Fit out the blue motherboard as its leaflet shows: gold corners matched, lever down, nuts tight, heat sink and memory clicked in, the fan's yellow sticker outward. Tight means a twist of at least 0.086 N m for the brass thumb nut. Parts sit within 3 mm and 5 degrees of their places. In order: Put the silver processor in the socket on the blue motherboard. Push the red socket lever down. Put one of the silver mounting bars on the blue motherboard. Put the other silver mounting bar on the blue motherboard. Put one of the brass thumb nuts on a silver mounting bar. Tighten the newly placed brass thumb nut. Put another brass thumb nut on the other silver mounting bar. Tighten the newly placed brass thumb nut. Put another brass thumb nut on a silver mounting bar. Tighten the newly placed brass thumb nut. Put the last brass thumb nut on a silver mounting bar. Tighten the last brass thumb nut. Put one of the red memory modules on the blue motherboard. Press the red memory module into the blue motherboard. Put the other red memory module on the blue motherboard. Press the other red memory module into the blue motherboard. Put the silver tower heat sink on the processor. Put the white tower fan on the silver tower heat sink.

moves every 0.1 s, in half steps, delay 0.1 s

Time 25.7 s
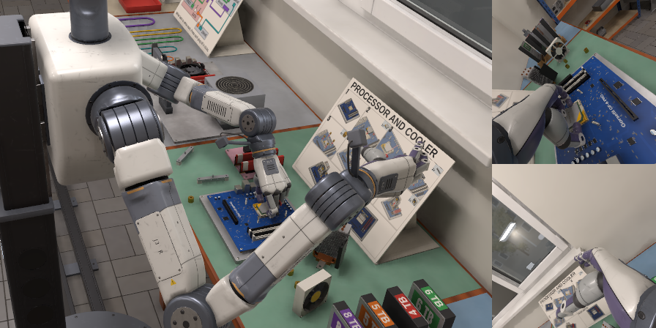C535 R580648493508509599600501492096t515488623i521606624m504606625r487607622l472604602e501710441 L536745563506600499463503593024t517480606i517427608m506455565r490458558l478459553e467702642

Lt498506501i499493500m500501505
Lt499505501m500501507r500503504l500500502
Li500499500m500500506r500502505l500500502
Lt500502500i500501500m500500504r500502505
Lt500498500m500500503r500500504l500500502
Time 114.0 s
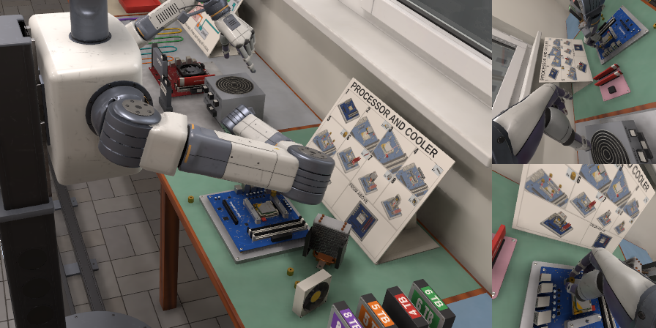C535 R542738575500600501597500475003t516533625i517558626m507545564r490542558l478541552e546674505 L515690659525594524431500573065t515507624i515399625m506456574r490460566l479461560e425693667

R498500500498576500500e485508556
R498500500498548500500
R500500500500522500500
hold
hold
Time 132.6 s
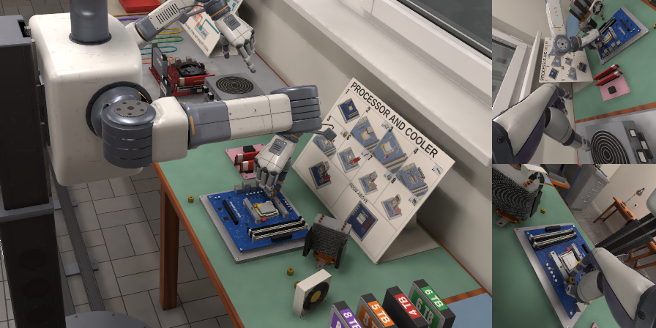C535 R542738575500600501439501420005t515532624i515560626m507544574r490540566l479539559e541653528 L515690659525594524431500573065t515507624i515399625m506456574r490460566l479461560e425694667

Ri500496499
Rt500506498i501493497m500500497r500500498l500500498
Ri501493497r500500497e501506496
Rt500509498i501491498m500500497l501500497e505528487
Ri501491498m500500497r500500497e507546479
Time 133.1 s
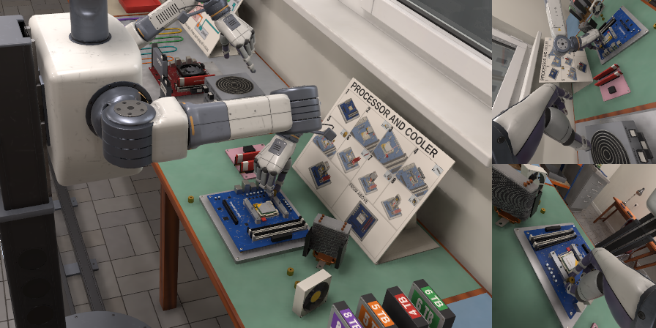C535 R542738575500600501439501420004t515533624i516559626m507544572r490540564l479539558e542655527 L515690659525594524431500573065t515507624i515399625m506456574r490460566l479461560e425693667

Rt500507498m500500497r500500497l501500498e505552479
Rm500500497r500500497l500500498e502552482
Re498554483
Rm500500497r500501498l500501498e495556486
Re492552490
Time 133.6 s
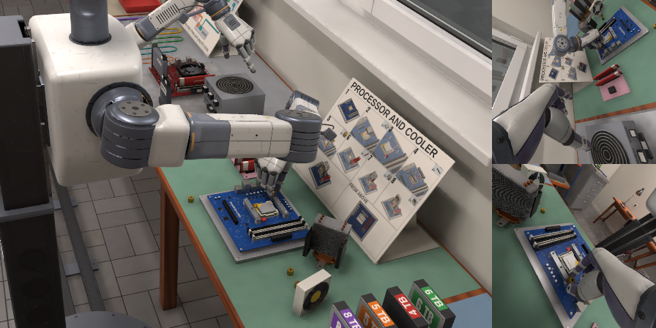C535 R541738575500600501439501420003t515533624i516558626m507544567r491540560l479539554e542669521 L515690659525594524431500573065t515507624i515399625m506456574r490460566l479461560e425693667

R500500500500504500500i501492497m500500497e490550489
R500500500500522500500m500500499r499501499l500501499e498522489
R500502500500544500500e508494483
R500500500500568500500r499501499
R500500500500588500500t502508498i502492497e517502446
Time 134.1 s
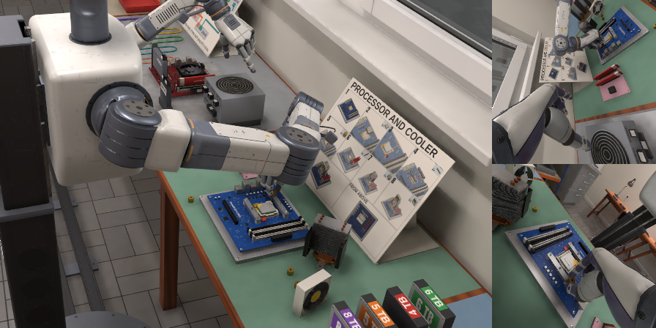C535 R541738575500600500419501442003t514533624i516558626m507544565r490541558l478541553e542674517 L515690659525594524431500573065t515507624i515399625m506456574r490460566l479461560e425693667

R500500500500598500500m500500499r500501499
R502500500500598500500i501492498
R500500500502598500500
R500500500502598500500e502526402
R500500498502600500500
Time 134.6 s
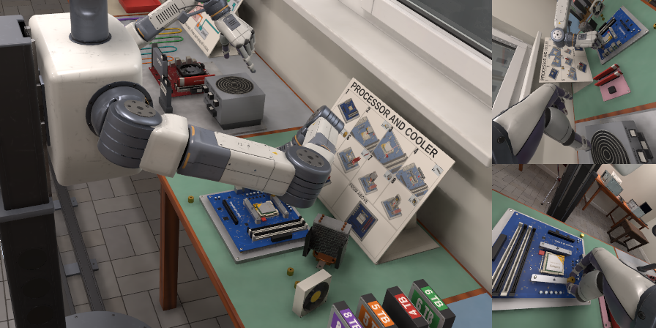C535 R541738575501600500402501517003t514534624i516558626m507544564r490542558l478541553e545678496 L515690659525594524431500573065t515507624i515399625m506456574r490460566l479461560e425694667

R500500498502600500500
R502500499502600500500
R502500499502600500500t504507498
R500502498502594500500
R499500498502590500500e488504446
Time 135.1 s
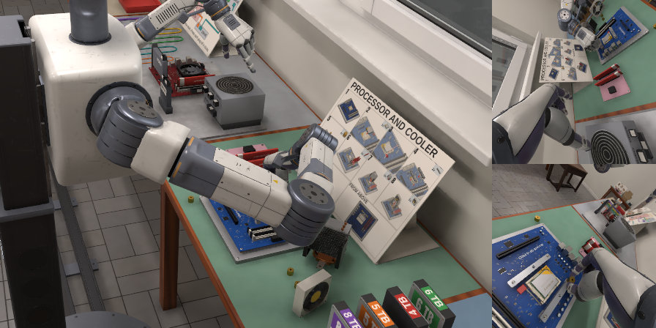C535 R542738576500600500452500588002t515534624i516559626m507544564r490542558l478541553e544679475 L515690659525594524431500573065t515507624i515399625m506456574r490460566l479461560e425694667

R498500500502566500500e480530464
R498500501500540498500e472554481
R495498505500524498500e451596497
R498500501500520498500e428624508
R500500498500520498500e423618515
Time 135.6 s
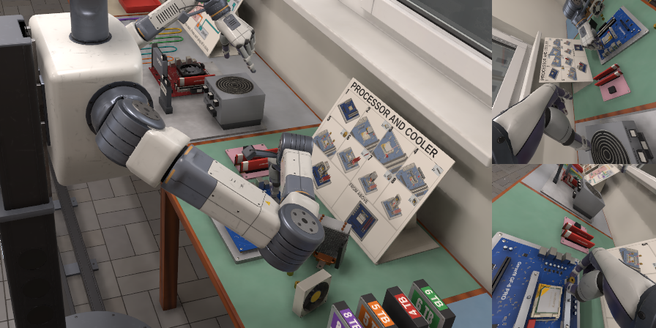C535 R541738576500600501498499600003t515533624i516557626m507544564r490542558l478541553e533697470 L515690659525594524432500573065t515507624i515399625m506456574r490460566l479461560e425694667

R500500498499520498500e427596524
R500500498498520500500e431582531
R500500498498518500500e433570533
R499500498498518500500e436560534
R499500498500520498500e436552536
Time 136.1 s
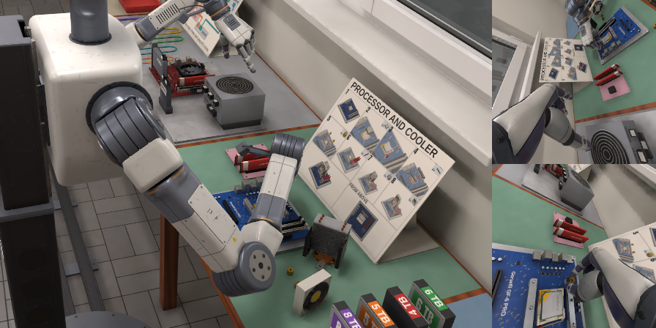C535 R542738576500600501516499599003t516534624i516558626m507544564r490542558l478541553e515718478 L515690659525594524431500573065t515507624i515399625m506456574r490460566l479461560e425694667

R500500502500536498500e398570568
R500500500500556500500e348580612
R501500496500554502500t500507499e365556602
R501502496498528501500
hold
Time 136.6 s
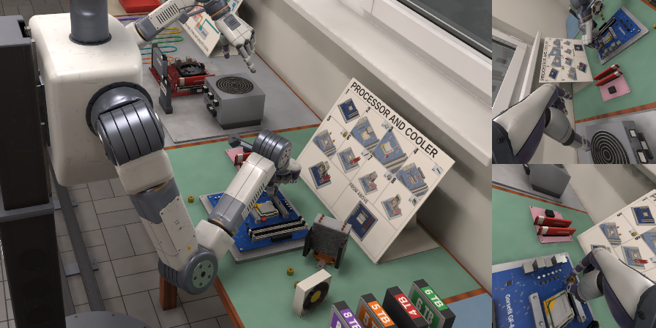C535 R542738576499600502549499587002t516534624i516559626m507544564r490542558l478541553e489732497 L515690660525594523431500573065t515507624i515399625m506456574r490460566l479461560e425694667

R503500497499500498500
hold
hold
Rt500503499i501493498
Rt500501500i500498500
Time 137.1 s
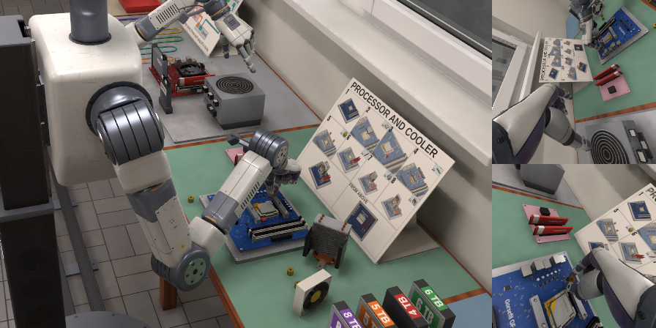C535 R542738575500600501550499587002t517535624i516559626m507544564r490542558l478541553e489732497 L515690660525594524431500573065t515507624i515399625m506456574r490460566l479461560e425694667

Rt500499500i500501500
Rt500497500i500503500
Rt500494500i500506499
Rt499494500i499507499m500500502r500500503l500499502
Ri499505499m500497504r500500504
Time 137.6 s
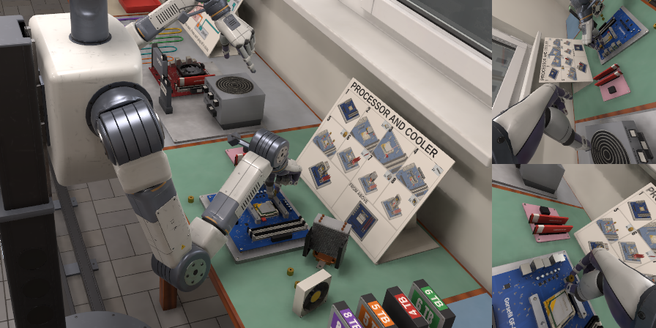C535 R542739575500600501549499587009t517531625i516564626m507544564r490542558l478541553e489732497 L515690659525594524431500573065t515507624i515399625m506456574r490460566l479461560e425694667

Rt499498500i500501500m500499507r500499503l500498505
R500500502500494500500r500500502
R500500500500472500500t499500500i500498500r500500502l501499504
R500500500500446500500m499500502r500500502e557482466
R500500500500418500500m499500502r500500502e596462449
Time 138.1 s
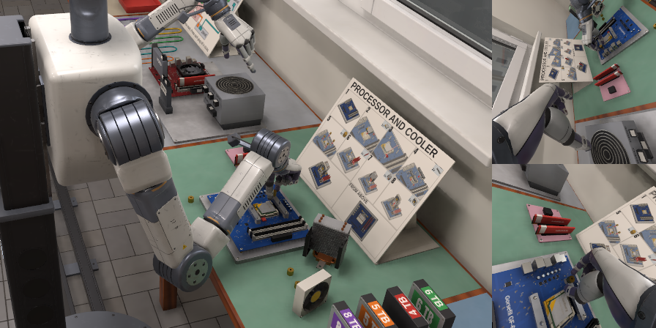C535 R542738575500600501531499595012t515528625i515566626m507543572r490542563l479539559e495730494 L515690659525594524431500573065t515507624i515399625m506456574r490460566l479461560e425694667

R500500498500398500500r500500502
R502500499502390500500m500501502e599444488
R500500500502386500500r500499501
R502500500502388500500r500499501
R502500500502388500500
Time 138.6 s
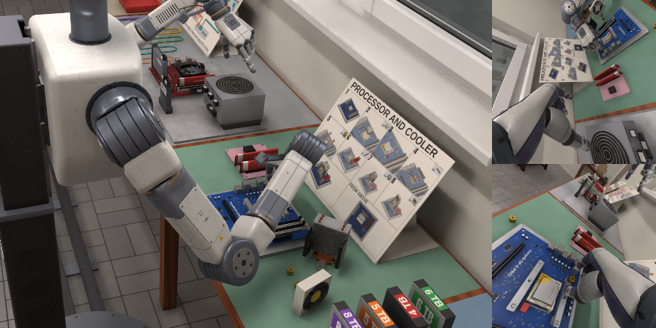C535 R542738575501600501448500585012t516528624i515566626m506543574r490541565l479539559e519716493 L515690659525594524431500573065t515507624i515399625m506456574r490460566l479461560e425693667

R500500502502386500500r500499501e581418548
R498500501500388500500e586398545
R502500499500388500500e578388553
R500500500500388500500e561388566
R502500500500388500500e543392572
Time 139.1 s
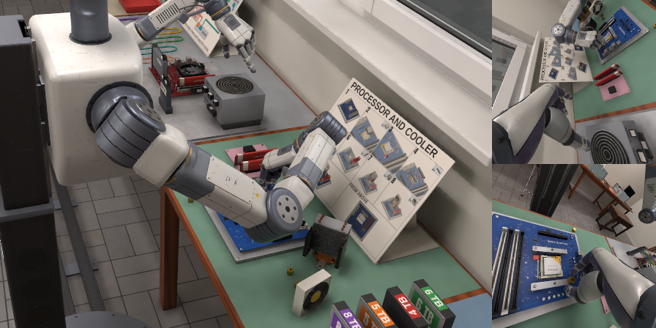C535 R542739575500600502400500500012t515528624i515566626m506544574r490540566l479539559e538691506 L515690659525594524431500573065t515507624i515399625m506456574r490460566l479461560e425693667

R502498500500392500500e528398574
R502498499500412500500e515416559
R500498498498430500500e507430549
R498502500496450499500e500452537
R498502501496464499500e497466530
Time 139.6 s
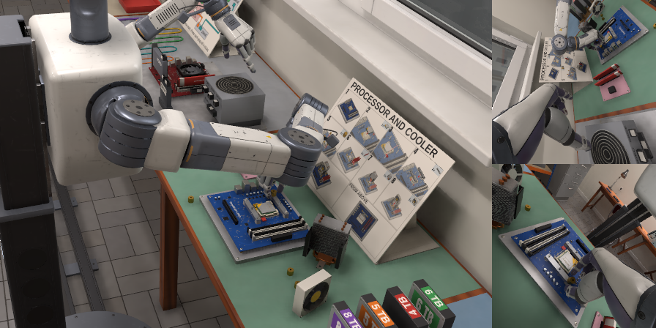C535 R542738575500600501431500427012t515528624i515566626m506544574r490540566l479539559e542671520 L515690659525594524431500573065t515507624i515399625m506456574r490460566l479461560e425694667

R500502502498480500500
hold
hold
hold
hold
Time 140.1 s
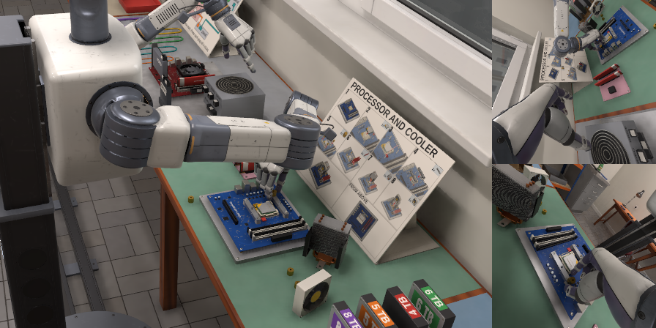C535 R542739575500600499441499420012t515528624i515566626m506544574r490540566l479539559e542668523 L515690659525594524431500573065t515507624i515399625m506456574r490460566l479461560e425694667

hold
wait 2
R500500500500496500500
R500500500500478500500
R500500500500454500500e497474520
R498500500500428500500
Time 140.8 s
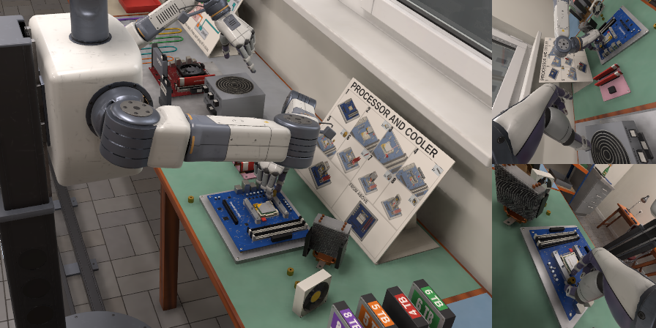C535 R542739575500600499455500411012t515528624i515566626m506544574r490540566l479539559e541666525 L515690659525594524431500573065t515507624i515399625m506456574r490460566l479461560e425694667

R500500500500412500500
R498500500500402500500e500464510
R500498500500398500500
R500500500500400500500
R506500499498400500500
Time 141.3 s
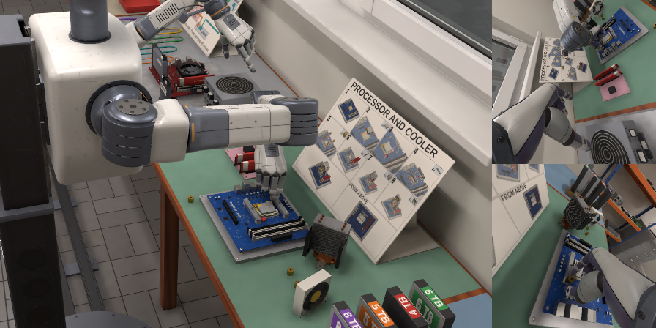C535 R540739575499600499547500412013t515528624i514568626m506544574r490540566l479539559e542657527 L514690659525594524431500573065t515507624i515399625m506456574r490460566l479461560e425693667

R514500501500400498500i501497499e514466475
R521500507502400499500e516468465
R526500512504398499500i501498499e521474454
R525502518504400499500e523498436 Le500500500
R503504503500416500500i500501501e524518425
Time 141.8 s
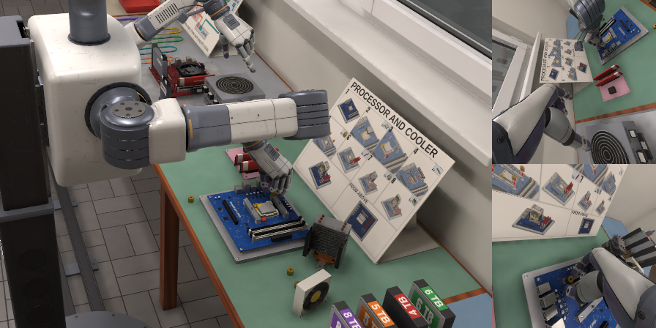C535 R542739575500600499596500473011t515528625i516564625m506544574r490540566l479539559e546651516 L515691660525594523431500573065t515507624i515399625m506456574r490460566l479461560e425694667

R497496497502436500500e516514440 L497496497500500500500e500496502
R496498499502452500500
R501500504502464500500
R501504502500480500500
hold
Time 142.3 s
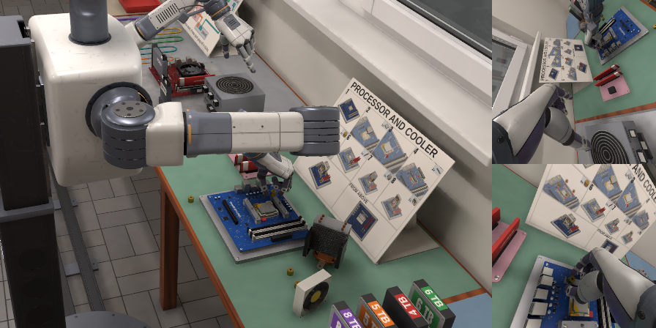C535 R542739576500600499599500514012t515528625i516565626m506544574r490540566l479539559e549651506 L515691659525594523431500573065t515507624i515399625m506456574r490460566l479461560e425693667

hold
R500498500500500500500
R502500500
hold
hold
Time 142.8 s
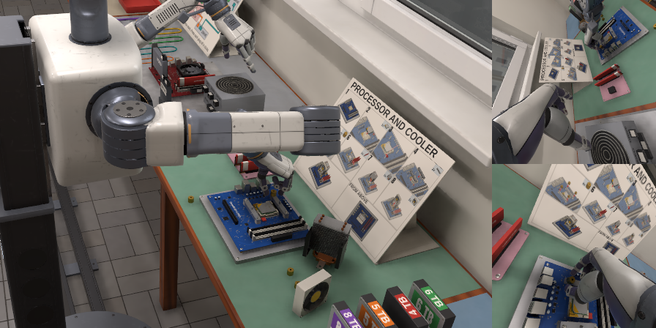C535 R542739576500600499599500515012t515528625i516565626m506544574r490540566l479539559e549651506 L515690659525594523431500573065t515507624i515399625m506456574r490460566l479461560e425693667

hold
Rt500506500i500494500
R500498502
Ri500493500
Rt500505500i501493500
R500500500t500501500i500496500
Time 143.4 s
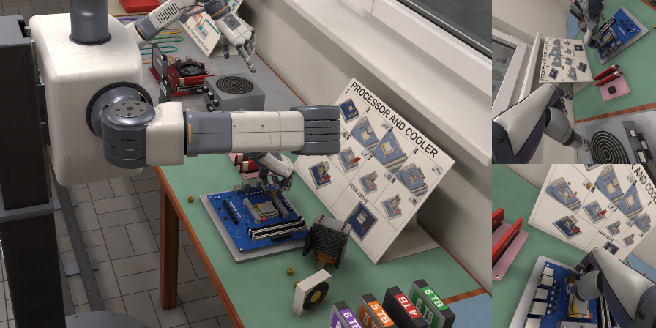C535 R542739576500600499599500515004t515533625i516559627m506544574r490540566l479539559e549651507 L515690659525594523431500573065t515507624i515399625m506456574r490460566l479461560e425693667

Rt500505498i501494497m500500499r500500499
Rt501508497i501492496m500500497r500500497l500500498
R500502500500504500500l501500497
R500500500500522500500t501509498i502491498m500500497r500500497
R500498500500544500500m500500497r500500497l501501497
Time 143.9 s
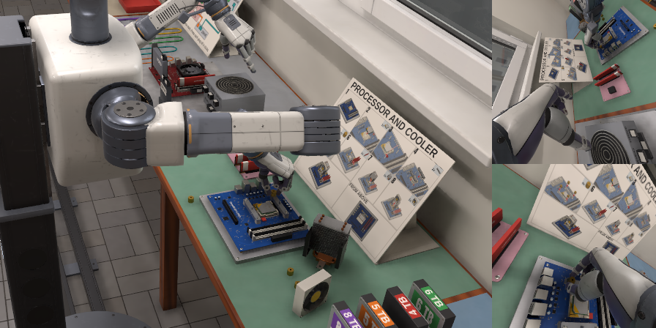C535 R542739576500600499600500508003t515533624i516558625m506544571r490540563l479539557e548652508 L515690659525594523431500573065t515507624i515399625m506456574r490460566l479461560e425693667

R500500500500568500500i501491498m500500497r500500497
R500500500500586498500m500500497r500500497l500500498
R500500502500596498500m500500497r500501497l500501498
R500500502500596500500
R498500500500594500500m500500497e482520543
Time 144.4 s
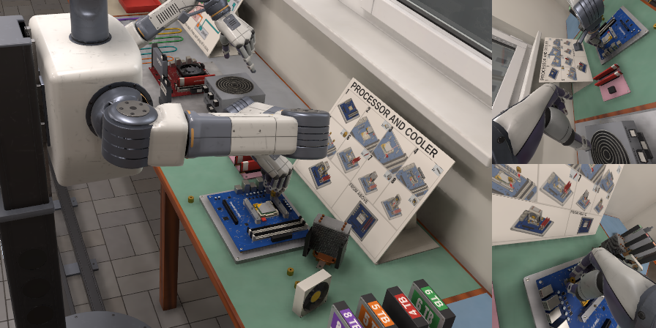C535 R542738576500600500573500432002t514534625i516558626m506544567r490541559l479540553e545662519 L515690659525594523431500573065t515507624i515399625m506456574r490460566l479461560e425693667

R498502500500594500500t503509498r499501499l500501499e483492545
R498502501500580500500e485488540
R498502501500560500500e490486526
R498502501500532502500
R500502502
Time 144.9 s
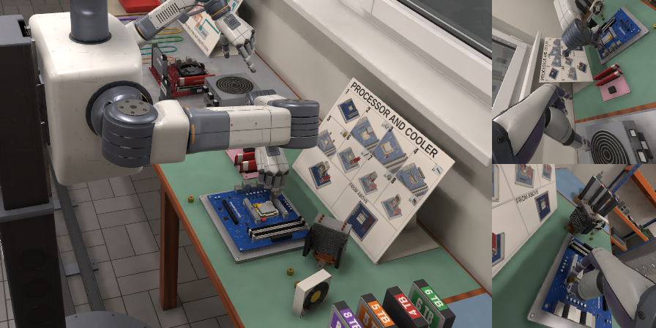C535 R542738575501600499528499404002t514534625i516558626m506544565r490541558l478541552e541659527 L515690659525594523431500573065t515507624i515399625m506456574r490460566l479461560e425693667

hold
hold
R500502502502514500500t503511496i502489496r500501500
R500502502502530500500t503518494i503482493
R500502502500538500500t504524490i504476489r500501499
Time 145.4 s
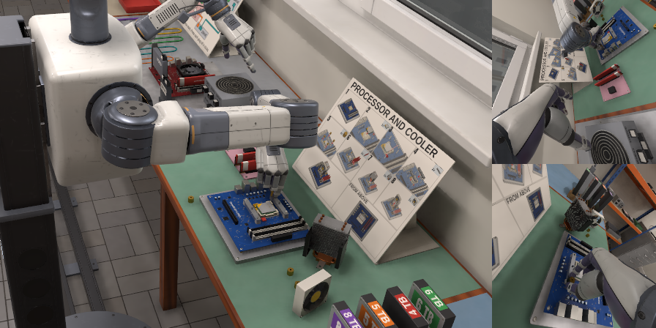C535 R542738575500600499513499401002t514534624i516558626m506544565r490542558l479541552e541660527 L515690659525594523431500573065t515507624i515399625m506456574r490460566l479461560e425693667

R500502502500538500500m500501499l500500499
R500502502502538500500m500501498r500501498
R500502500502540499500t505523491i502476489
R502502500502540500500
R500502502502536500500
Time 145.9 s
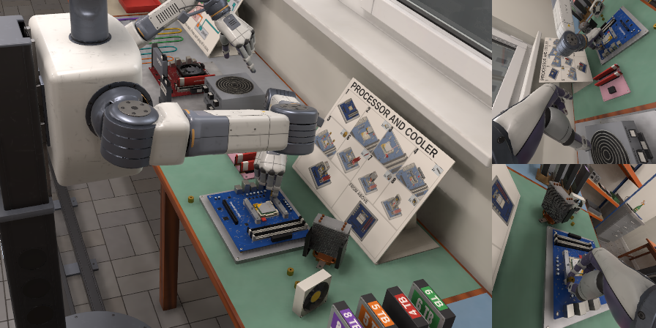C535 R542738575500600499477499403001t513535624i517557626m506545563r490543556l478541551e541664527 L515690659525594523431500573065t515507624i515399625m506456574r490460566l479461560e425693667

R500502502502522500500
hold
hold
R500502502500516500500t507523491l500501500
R498502501500532500500
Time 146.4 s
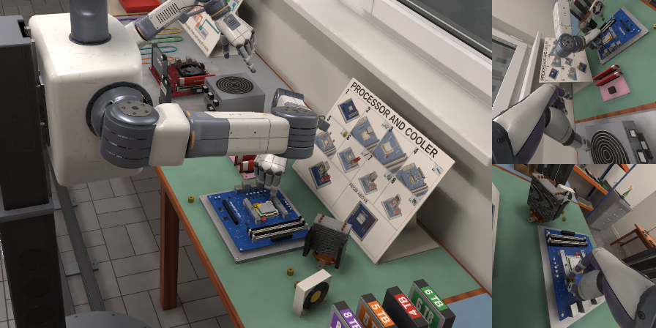C535 R542738575501600499467499406001t514535624i517557626m506545563r490543556l478541551e541665526 L515690659525594523431500573065t515507624i515399625m506456574r490460566l479461560e425693667

R500502502502538500500
R500502502502540500500
R500500502502540499500
R500500502500536500500
R500500502500522500500
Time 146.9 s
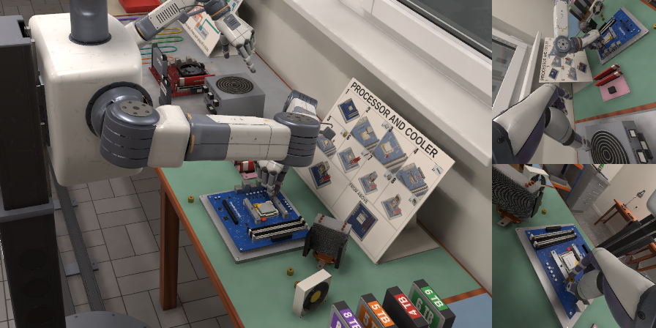C535 R541739576500600499434499425002t517535625i517557626m506545563r490543556l478542551e542668523 L515690659525594523431500573065t515507624i515399625m506456574r490460566l479461560e425693667

hold
hold
R500500502502516500500
R500500502500532500500
R501500502500540500500
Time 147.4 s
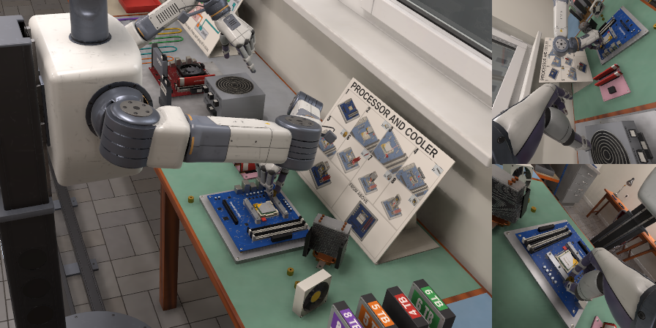C535 R541739576500600499425500433002t517535625i517557626m506545563r490543556l478542551e542668521 L515690659525594523431500573065t515507624i515399625m506456574r490460566l479461560e425693667

R500500502500540500500
R500500502502540499500
R500500502502538500500
R500500502500524500500
hold
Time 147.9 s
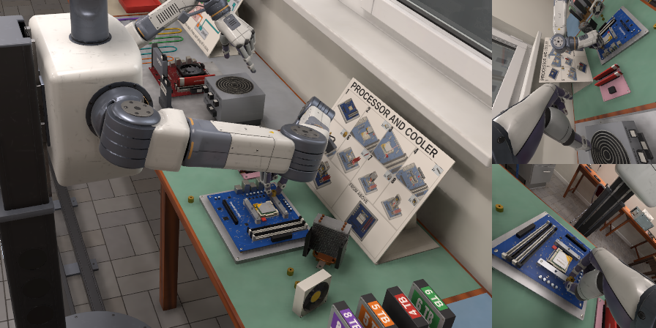C535 R541739576500600499408500461002t517535625i517557626m506545563r490543556l478542551e544670515 L515690659525594523431500573065t515507624i515399625m506456574r490460566l479461560e425693667

hold
R500500502500516500500
R500500502500532500500
R500500502502538500500t502524491
R499500504502540500500
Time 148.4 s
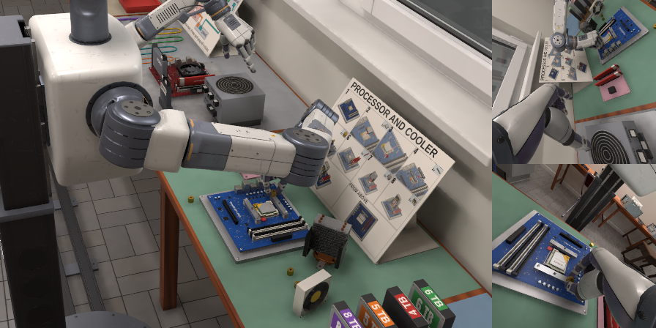C535 R541739576500600499402500478002t516535625i517557626m506545563r490543556l478542551e545671511 L515690659525594523431500573065t515507624i515399625m506456574r490460566l479461560e425693667

R499500504500540498500
R499500504500538498500
R499500504502524500500
hold
Rt506524491i503477490
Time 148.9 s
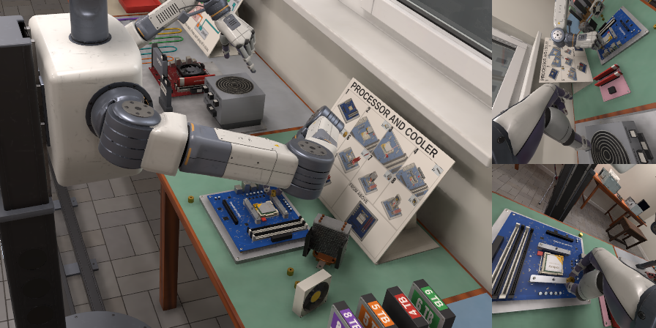C535 R541739576500600499400500503002t514534625i517557626m506545563r490543556l478542551e546672504 L515690659525594523431500573065t515507624i515399625m506456574r490460566l479461560e425693667

hold
R499500504500502500500
R499500504500516500500
R499500504500530500500
R499500504500538498500
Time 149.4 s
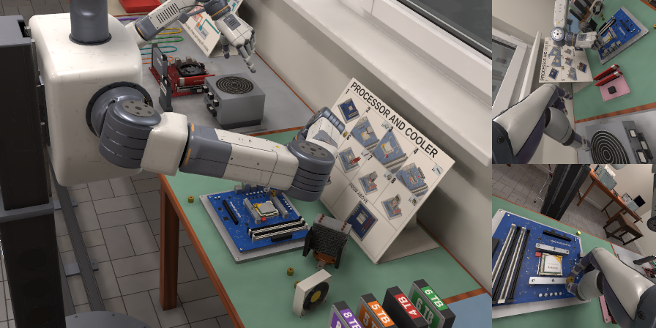C535 R541739576500600499401500514002t514534625i518556626m506545563r490543556l478542551e547672501 L515690659525594523431500573065t515507624i515399625m506456574r490460566l479461560e425693667

R499500504500540498500t507525490
R499500504502540500500
R499500504502538500500
R499500504502524500500t510525490i502478490
hold
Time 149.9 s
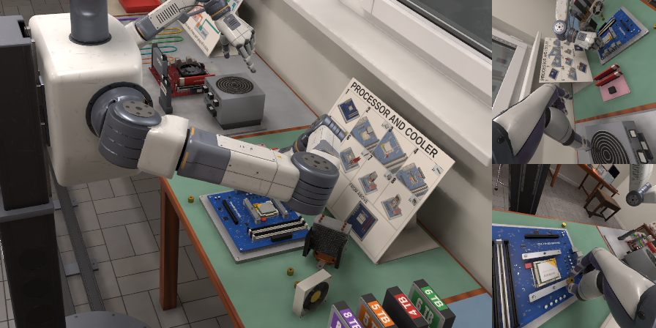C535 R541739576500600499410500544002t512534625i518556626m506545563r490543556l478542551e547672492 L515690659525594523431500573065t515507624i515399625m506456574r490460566l479461560e425693667

hold
Rt511526490i503480491
R500500502500504500500
R498500500498516500500e501494486
R497502495498530500500t506526490i499477489
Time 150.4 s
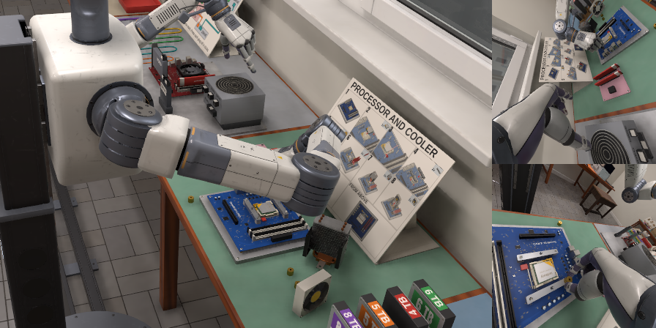C535 R542738577500600500413500549002t517533625i523556626m506545563r490543556l478542551e547672492 L515691660525594523431500573065t515507624i515399625m506456574r490460566l479461560e425693667

R497502495500538500500
R497502497500540500500
R495500497500540500500t509526490i502480491
R497500497500538500500i503482492
R495500497500524500500
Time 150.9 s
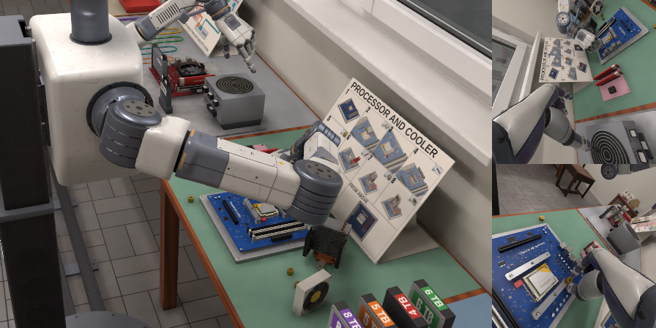C535 R542738577500600500435500576001t513534625i518555625m506545563r490543556l478542551e547671483 L515690659525594523431500573065t515507624i515399625m506456574r490460566l479461560e425693667

Rt512526489i502481491
hold
hold
Rt507513496i500490496
Rt500499500i499500500
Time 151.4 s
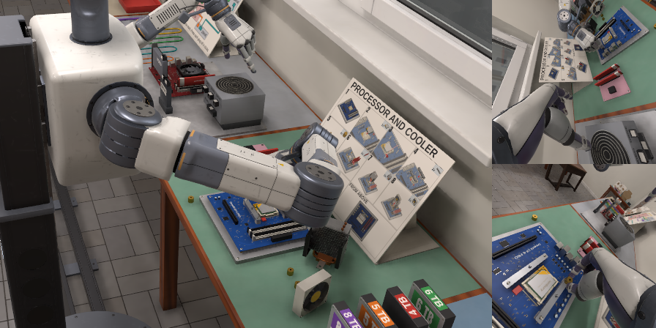C535 R542738577500600500438500579002t513534624i518555625m506545563r490543556l478542551e547670482 L515691659525594523431500573065t515507624i515399625m506456574r490460566l479461560e425693667

Rt500497500i499502500
Rt500497500i499504500
Rt502494500i499510500m500500502r500499502l500499501
Rt503495499i498509500m500501504r500500504l501498505
Rt503497499m500499505r500498506l500499503
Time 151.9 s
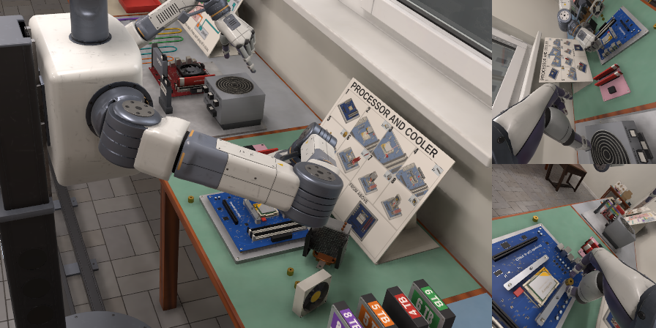C535 R541738577500600500438500578014t513526625i516564625m506545565r490542558l478541553e547670482 L515690659525594523431500573065t515507624i515399625m506456574r490460566l479461560e425693667

Rt502501500m500498508r500499503l501498505
R502502500500486500500t501503500r500497504l501499504
R502502500500462500500m500500505r500498503
R500500500500436500500m500500502r500499503
R500500502498410500500m500500502r500500502l500500501
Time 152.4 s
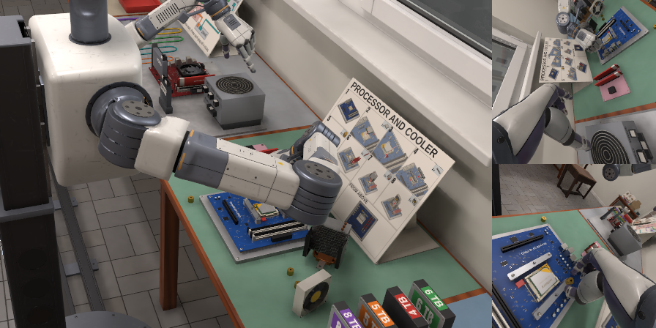C535 R541739576500600500421500561012t515528624i515566625m507543573r490539564l479539558e547672487 L515690659525594523431500573065t515507624i515399625m506456574r490460566l479461560e425693667

R500500502498394500500l500500501
R500500502500388502500r500501501
R500500500500388502500
R500500500498386500500
R500500500498388500500
